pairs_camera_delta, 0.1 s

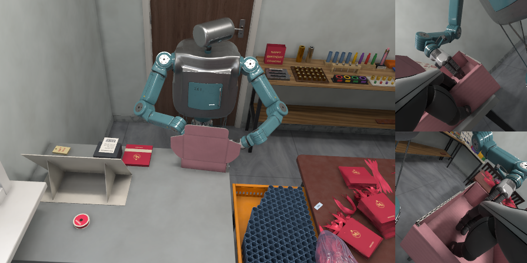R -4 108 1805, -4 76 64, 100 3 3, 26, tips 16 26 123, 21 67 125, 4 67 125. L 156 126 1775, -26 72 64, 96 28 8, 14, tips 16 -36 122, 21 -65 125, 4 -65 125. Base. Camera 2041, 5 -76 -64

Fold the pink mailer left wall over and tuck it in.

R: position x=-3 y=+8 z=+8 rotation rx=+0.2 ry=-0.2 rz=+0.3 grip=-15 thumb thumb_x=+0 thumb_y=+3 thumb_z=+0 index index_x=+0 index_y=-2 index_z=+0 middle middle_x=+0 middle_y=+0 middle_z=+0 | L: position x=+2 y=-1 z=-4 rotation rx=-0.1 ry=-0.4 rz=+0.1 grip=-14 thumb thumb_x=+2 thumb_y=-18 thumb_z=-7 index index_x=-1 index_y=+18 index_z=-6 middle middle_x=+0 middle_y=+8 middle_z=-3 | base forward=+0 left=+0 turn_left=+0.0
